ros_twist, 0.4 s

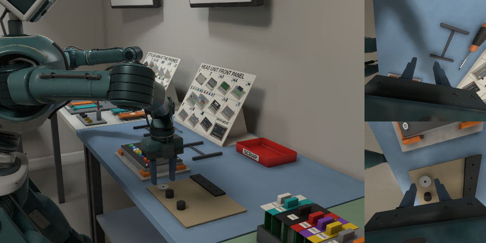R 400 -175 41, 0 0 -100, 98 21 0, 46. L 403 351 130, 0 1 -100, 97 25 0, 43. Base. Camera 180 -1195 507, 25 93 -27, 96 -26 0

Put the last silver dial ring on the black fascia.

right_twist: {linear: {x: 0.001, y: -0.001, z: -0.050}, angular: {x: 0.00, y: 0.00, z: 0.00}}
right_gripper: {position: 0.042}
left_twist: {linear: {x: 0.000, y: 0.000, z: 0.000}, angular: {x: 0.00, y: 0.00, z: 0.00}}
left_gripper: {position: 0.043}
cmd_vel: {linear: {x: 0.000, y: 0.000}, angular: {z: 0.000}}
